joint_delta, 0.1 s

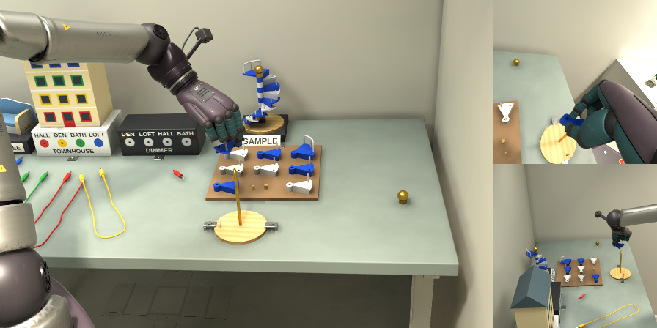R joints -66 34 -50 88 -19 68 117, 547 135 988, 26 -3 -97, 12 -99 6, 0, tips 16 37 123, 16 57 125, 7 45 63, -10 43 56, -22 42 51. Torso joints 589. Base. Camera -50 -759 1549, 50 71 -50, 79 -61 -8

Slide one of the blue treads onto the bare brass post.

R514543483454557626590500t501508497i501493497m500500500r500499500l500500500 B500500500
